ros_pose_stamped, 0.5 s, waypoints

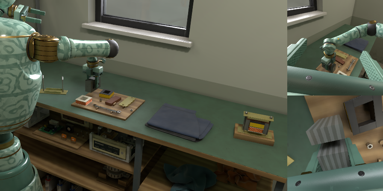R 526 -252 79, 0 -1 -100, -17 -99 1, 40. L 402 -12 471, 38 -91 -18, -92 -35 -15, 110. Base. Camera -1065 -927 815, 89 20 -42, 25 -97 7
right_pose: {position: {x: 0.5263, y: -0.2518, z: 0.0789}, orientation: {x: 0.996, y: -0.086, z: 0.003, w: 0.006}}
right_gripper: {position: 0.0399}
left_pose: {position: {x: 0.4015, y: -0.0120, z: 0.4706}, orientation: {x: 0.605, y: -0.473, z: 0.558, w: 0.315}}
left_gripper: {position: 0.1100}
base: {forward: 0.0000, left: 0.0000, turn_left: 0.000}

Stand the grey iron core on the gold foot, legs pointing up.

right_pose: {position: {x: 0.5179, y: -0.2198, z: 0.1550}, orientation: {x: 0.996, y: 0.092, z: 0.002, w: 0.006}}
right_gripper: {position: 0.0299}
left_pose: {position: {x: 0.3994, y: -0.0111, z: 0.4713}, orientation: {x: 0.604, y: -0.473, z: 0.559, w: 0.315}}
base: {forward: 0.0001, left: 0.0000, turn_left: 0.000}
